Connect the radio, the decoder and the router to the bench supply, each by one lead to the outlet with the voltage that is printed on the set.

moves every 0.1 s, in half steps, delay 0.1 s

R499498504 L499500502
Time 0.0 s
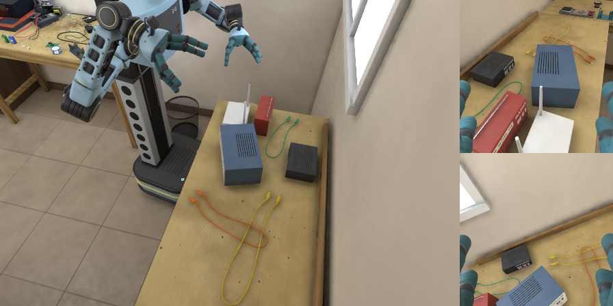C550 R473612416584543466452527416112t519434631i519566631m481566631r481434631e386652425 L515666511516543411401503483112t519566631i519434631m481434631r481566631e498683625

B501497499
B503488497
L497498501 B505476494
B507464490
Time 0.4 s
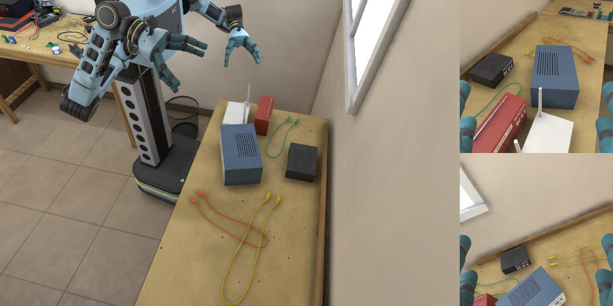C550 R472611413583544465451527417112t519434631i519566631m481566631r481434631e385652421 L514666508515542411401502484112t519566631i519434631m481434631r481566631e498683620

B509453487
B511445485
B512440484
B512438484
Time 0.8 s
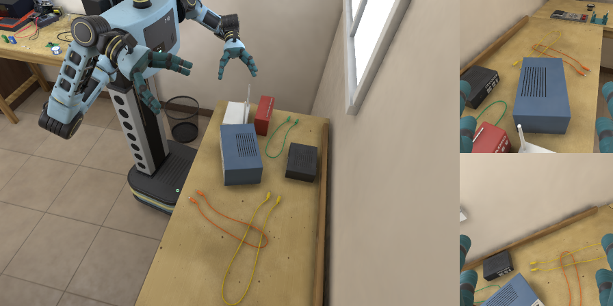C550 R459612384581544462448527419112t519434631i519566631m481566631r481434631e375652401 L506666477511543410401503489112t519566631i519434631m481434631r481566631e496683595

B512439484
B512442484
B511447485
B509455488
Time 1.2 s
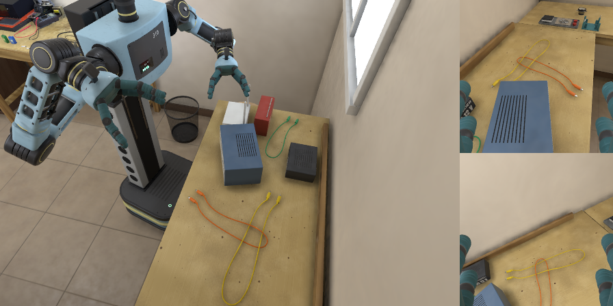C550 R447612359580544458444528422112t519434631i519566631m481566631r481434631e363652379 L498666449507543410400503493112t519566631i519434631m481434631r481566631e493683567

B507465491
B505477494
B503489497
B504492497
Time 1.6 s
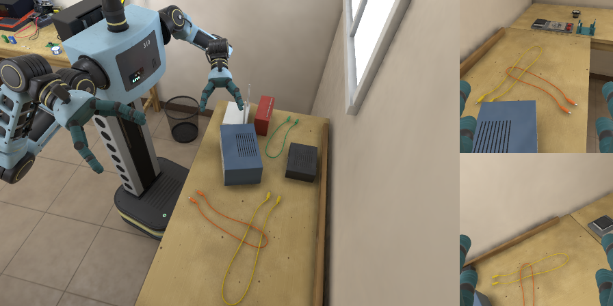C550 R442612350579544457443528422112t519434631i519566631m481566631r481434631e357651369 L494666440506543410400503495112t519566631i519434631m481434631r481566631e491683556

B511485495
B520473491
R497508481 B529462487
B534453484
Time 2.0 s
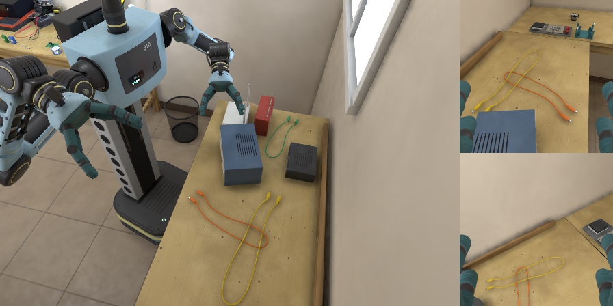C550 R440612336578543455441527424112t519434631i519566631m481566631r481434631e356652359 L495666424503543410400503498112t519566631i519434631m481434631r481566631e494683541

B536449482
B536450483
B533454484
B528461487
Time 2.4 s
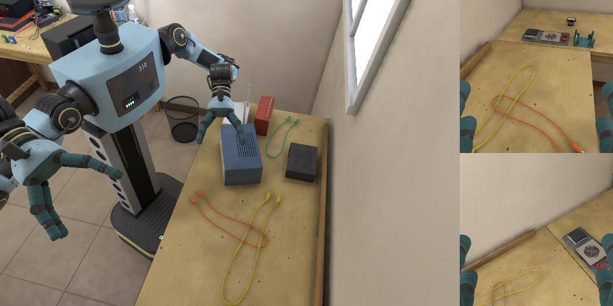C550 R435613310576544452438528427112t519434631i519566631m481566631r481434631e352652336 L494666396499543410400503502112t519566631i519434631m481434631r481566631e499683512

B521471490
B513483494
hold
hold
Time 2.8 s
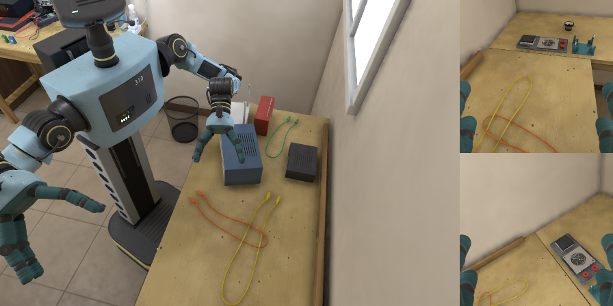C550 R433613299575544450436528428112t519434631i519566631m481566631r481434631e350652327 L493666384498543410400503504112t519566631i519434631m481434631r481566631e500683500

hold
hold
hold
hold
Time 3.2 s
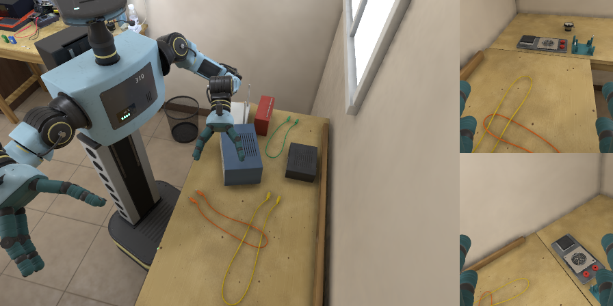C550 R433612300575544450436527428112t519434631i519566631m481566631r481434631e350652327 L493666385498543410400503504112t519566631i519434631m481434631r481566631e500683500

hold
hold
hold
L496496500499502502500
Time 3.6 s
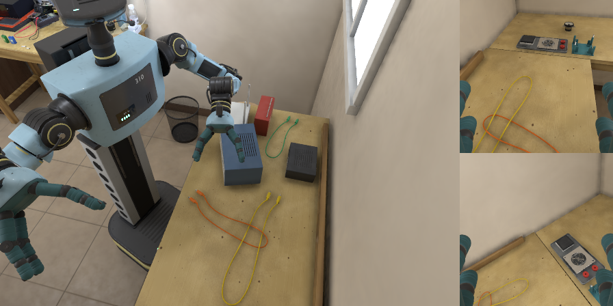C550 R433612301575544450436527428112t519434631i519566631m481566631r481434631e350652327 L493666385498543410400503504112t519566631i519434631m481434631r481566631e500683500

L483492495497506507500e505494498
L463482490493512517500e512488496
L441470487489518528500e520478497
L420456485485526542500e526470493
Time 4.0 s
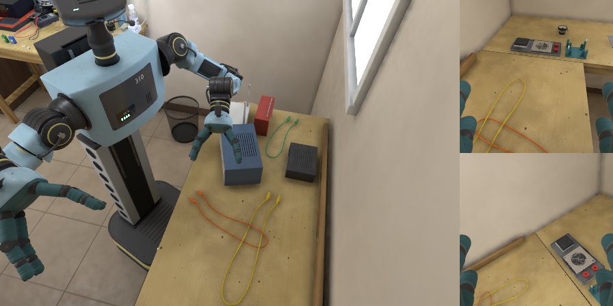C550 R433612300575544450436527428112t519434631i519566631m481566631r481434631e350652327 L488664383490540409400496509112t519566631i519434631m481434631r481566631e502681499

L406444488484530556500e533460494
L398430491486534572500e537450493
L400418497488532588500e541438495
L412404499495528604500e543428496
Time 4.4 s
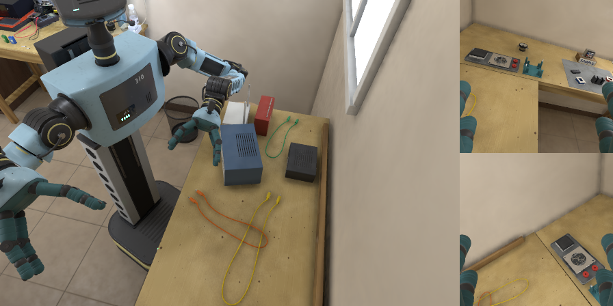C550 R433612300575544450436527428112t519434631i519566631m481566631r481434631e350652327 L472654381463524410411463526112t519566631i519434631m481434631r481566631e508674497

L437396501502520619500e540420501
L476390495507510632500e537414504
L523392486514496642500e531410508
L580404474521480651500
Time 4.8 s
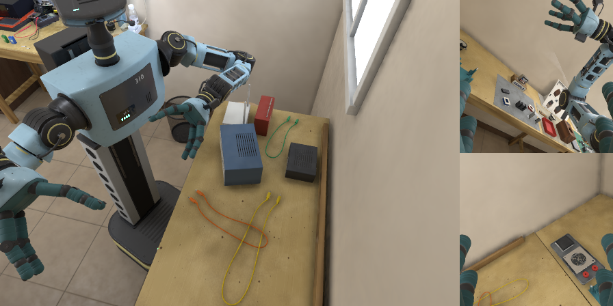C550 R433612300575543450436527428112t519434631i519566631m481566631r481434631e350652327 L466634380451492413466410528112t519566631i519434631m481434631r481566631e514660498

L634424466524462656500e518408520
L689452468524442660500e510408528
L737486485525422659500e503406536
Re500498500 L771526516524406656500e494410541
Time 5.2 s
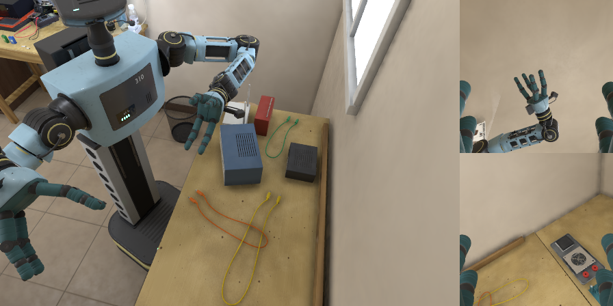C550 R433612300575544450436527428112t519434631i519566631m481566631r481434631e350652327 L491625374487478403535408516112t519566631i519434631m481434631r481566631e516646501

Re500498500 L784562560520392650500e487416544
L775592608516380642500e481422546
L749612654512372630500e478434543
L707624689513370619500e477444542
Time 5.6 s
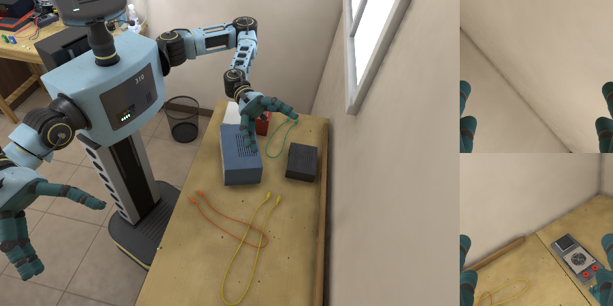C550 R433612300575544450436527428112t519434631i519566631m481566631r481434631e350652327 L537638387554504416576454546112t519566631i519434631m481434631r481566631e514633509

L655626711511372608500e475452540
L602618718511378597500e476460533
L555606712511388584500e477468532
L518590692513400574500e479474526
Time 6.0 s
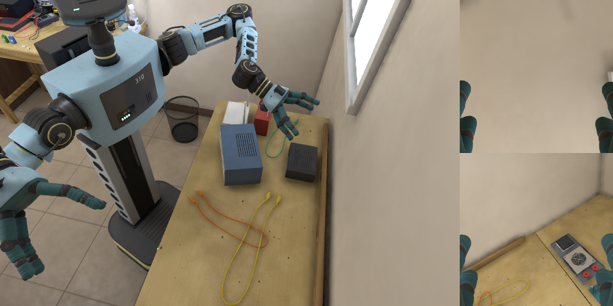C550 R433612301575544450436527428112t519434631i519566631m481566631r481434631e350652327 L559658421581547464546487588112t519566631i519434631m481434631r481566631e509627517

L492572665513416564500e482482523
L477556633511430552500e486482514
L472540601510446539500
L477526568509462527500
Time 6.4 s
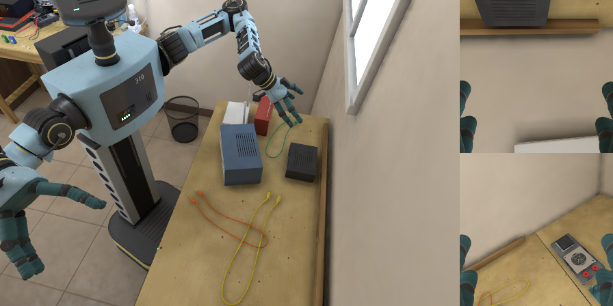C550 R433612301575544450436527428112t519434631i519566631m481566631r481434631e350652327 L557669445570572499510491599112t519566631i519434631m481434631r481566631e506625521

L484514539507478516500
hold
hold
hold
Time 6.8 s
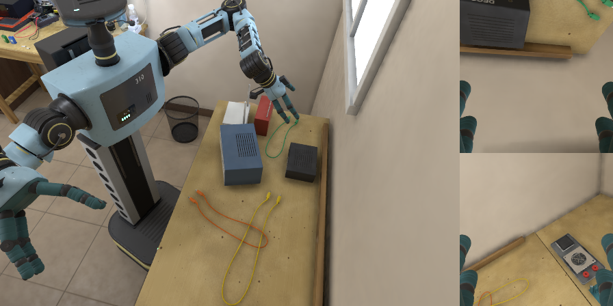C550 R433612301575544450436527428112t519434631i519566631m481566631r481434631e350652327 L555671450564576507502489599112t519566631i519434631m481434631r481566631e506625521

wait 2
L499498504
L496498505
hold
L497498503
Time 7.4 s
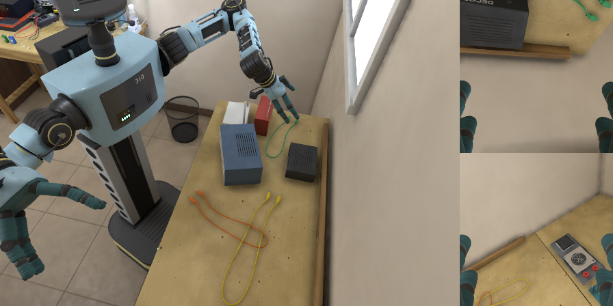C550 R433612301575544450436527428112t519434631i519566631m481566631r481434631e350652327 L554671450564576508501489599112t519566631i519434631m481434631r481566631e506625521

hold
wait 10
L506514513491492505500t500493500i500507500m500507500r500493500
L515530527481484510500t500488500i500512500m500512500r500488500
L526554547470472516500t500489500i500512500m500512500r500488500
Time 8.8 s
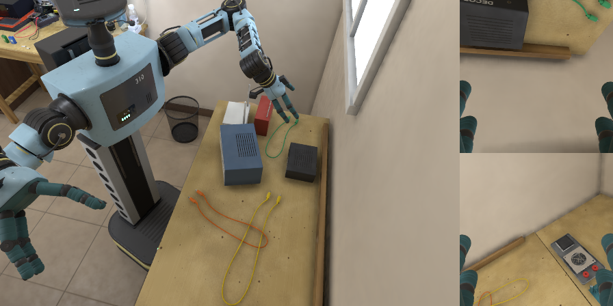C550 R433612300575544450436527428112t519434631i519566631m481566631r481434631e350652327 L555672451563577507500491600108t519562631i519438631m481438631r481562631e505627523

L537574564461462521500t500489500i500511500m500511500r500489500
L544590578455452527500t500489500i500511500m500511500r500489500
L549602587453446531500t500489495i500511496m500511496r500489496
L550608589458440535500t500489488i500511491m500511491r500489491
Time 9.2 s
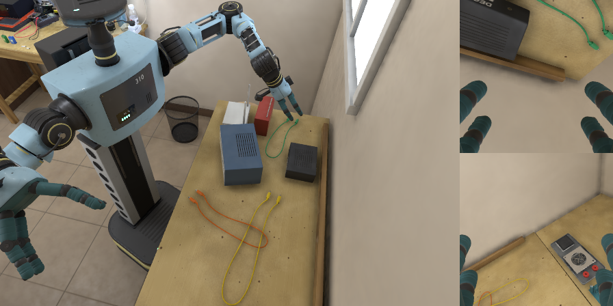C550 R433612301575544450436527428112t519434631i519566631m481566631r481434631e350652327 L561684461552585502478511597079t519547631i519452631m481452631r481548631e500635530

L550612589463438539500t500484482i500515484m500515484r500485484
L552614585470436542500t500486485i500515484m500515484r500485484
L552616585476436544500t500490489i500512487m500512487r500488487
Re500502500 L552618581484438545500t500491495i500509491m500509491r500491491e545504447
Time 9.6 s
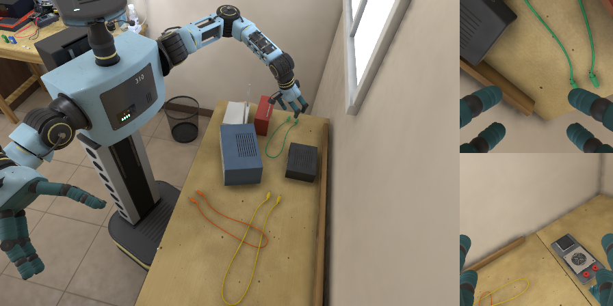C550 R433612301575544450436527428112t519434631i519566631m481566631r481434631e350652327 L570705476528596498439519577040t519527612i519471614m481471614r481529614e501637529

L549620578490440546500t500491498i500508495m500508495r500492495
L542614567495450539500t500496499i500509497m500509497r500491497
L533602552498460532500t500499499i500503499m500503499r500497499
L521584534501472520500t500494497i500505497m500505497r500496497
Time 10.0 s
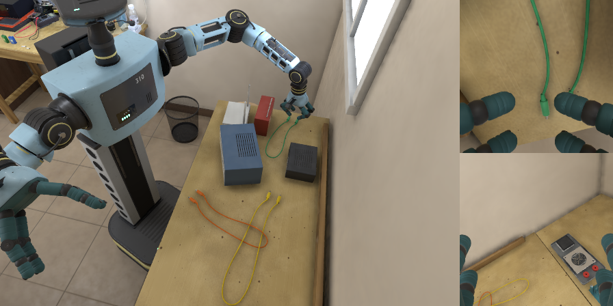C550 R433612301575544450436527428112t519434631i519566631m481566631r481434631e350652327 L577724488505600499416504554025t519521609i519480609m481480609r481520609e510640518

L510566519500484511500t500497500i500503500m500503500r500497500
L504542506t500497498i500506497m500506497r500494497
Lt500500501i500501501m500501501r500498501
Lt500497499i500504498m500504498r500497498
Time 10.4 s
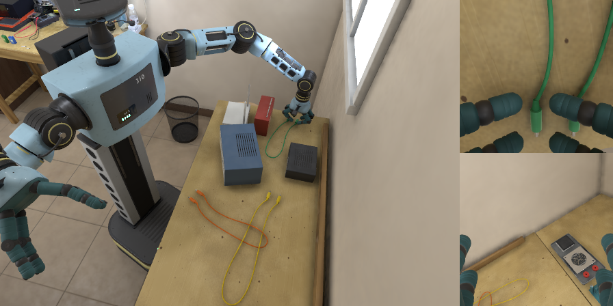C550 R433612301575544450436527428112t519434631i519566631m481566631r481434631e350652327 L578733491500600499412500548017t519517608i519484608m481484608r481516608e513644511

Lt500501502i500499502m500499502r500501502
Lt500501501
L497498501
L497502501497498503500
L496508499489498506500
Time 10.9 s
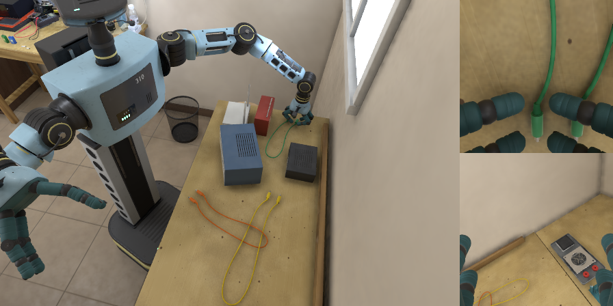C550 R433612301575544450436527428112t519434631i519566631m481566631r481434631e350652327 L578733490500600499413500548017t519517609i519483609m481483609r481517609e513644511

L497514497481496510500
L498516495478496511500
L497520497479496509500
L497522497
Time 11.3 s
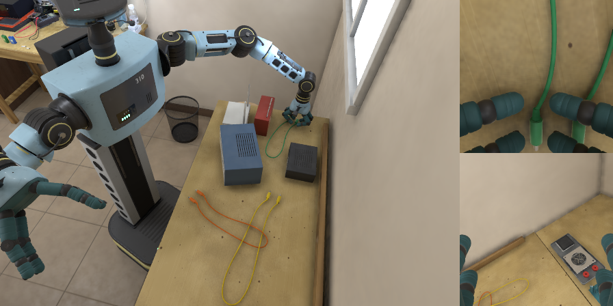C550 R433612301575544450436527428112t519434631i519566631m481566631r481434631e350652327 L578735490495599490412500547017t519517609i519483609m481483609r481517609e514648508

L496520499492498503500
hold
hold
hold
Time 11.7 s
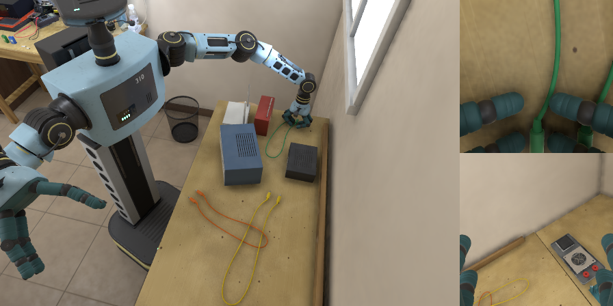C550 R433612301575543450436527428112t519434631i519566631m481566631r481434631e350652327 L578738489493599486411500546017t519517609i519483609m481483609r481517609e514650507

L497504501
hold
L497504501t500495500i500505500m500504501r500496501
hold
Li500505500m500504501r500496501
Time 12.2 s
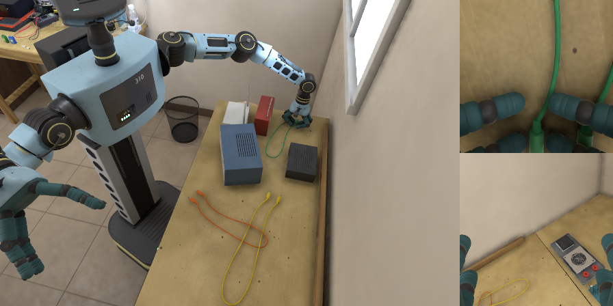C550 R433612300575544450436527428112t519434631i519566631m481566631r481434631e350652327 L578738489493599486411500546010t519513609i519487609m481487608r481513608e514650507

Lt500499499i500503498m500502499r500498499
Lt500496497i500506496m500505497r500495497
Lt500494496i500508494m500508495r500492495
Lt500496498i500506496m500507496r500493496
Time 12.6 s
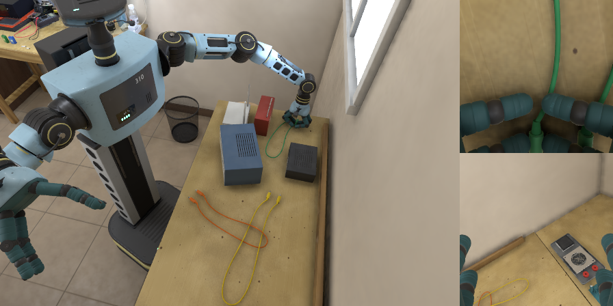C550 R433612301575544450436527428112t519434631i519566631m481566631r481434631e350652327 L578738489493599486411500546001t519509606i519492606m481489607r481511607e514650507

Lt500502503i500496503m500500502r500500502
Li500495504m500500503r500500503
Lm500500503
hold
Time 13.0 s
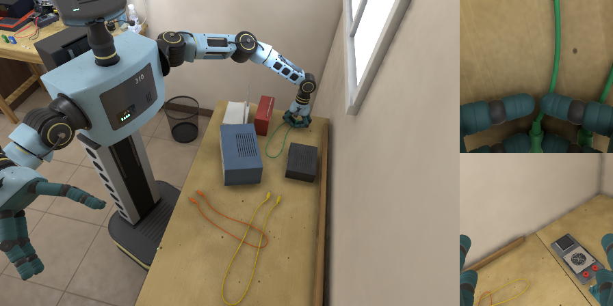C550 R433612301575543450436527428112t519434631i519566631m481566631r481434631e350652327 L578738489493599486411500546005t519511609i519490608m481488608r481512608e514650507

Lm500500502r500500502
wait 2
L497502501
L497498501
L497492501r500499502
L497482501m500501501
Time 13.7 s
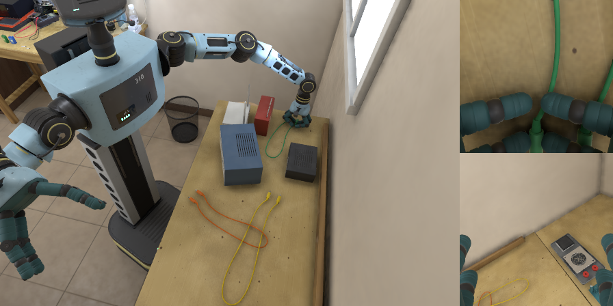C550 R433612301575544450436527428112t519434631i519566631m481566631r481434631e350652327 L578737489493599486411500546005t519511609i519489609m481488610r481512610e514650507

L497468501
L497464501
Lm500502499r500498498
L497486501
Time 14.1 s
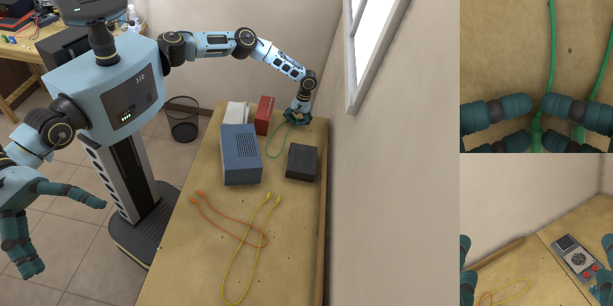C550 R433612301575543450436527428112t519434631i519566631m481566631r481434631e350652327 L578733489493599485411500546005t519511609i519489609m481488611r481512611e513647510

Lm500502498r500498497
hold
Lm500502498
Lm500502498r500498498
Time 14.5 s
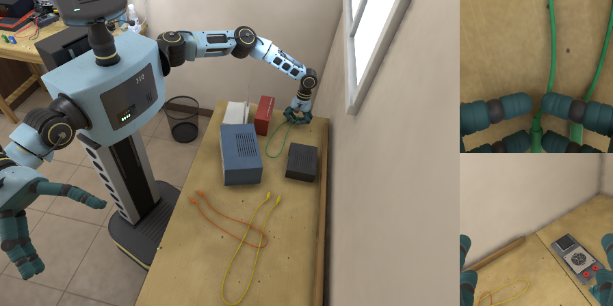C550 R433612301575544450436527428112t519434631i519566631m481566631r481434631e350652327 L578732489493599485411500546005t519511609i519489609m481488610r481512610e513647510

L496498499501502498500m500502498r500498498
L492492493500510494500m500502498
L487484484502524490500m500502498r500498498
L480474475502540484500
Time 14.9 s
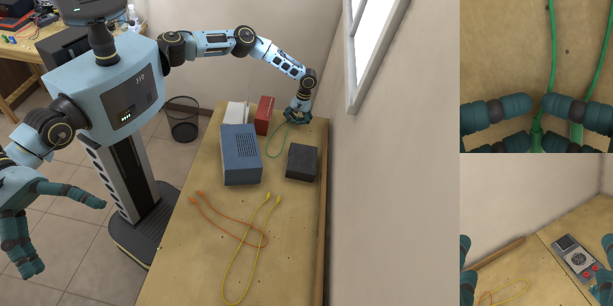C550 R433612301575544450436527428112t519434631i519566631m481566631r481434631e350652327 L577731488495599487415503552005t519511609i519489609m481488609r481512609e512646512

L475468466504552478500m500502498e481466542
L471464460506558474500
L469464459509562473500
L469464459510564474500
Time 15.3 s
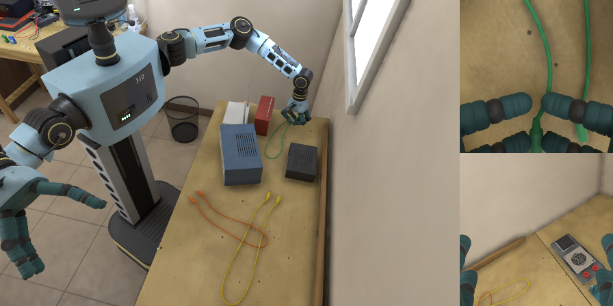C550 R433612301575544450436527428112t519434631i519566631m481566631r481434631e350652327 L573726482505599491437511577005t519511609i519489609m481488609r481512609e509641519

L469464459512564477500
L471464460513564477500
L473464461515564478500
L471466458517564479500
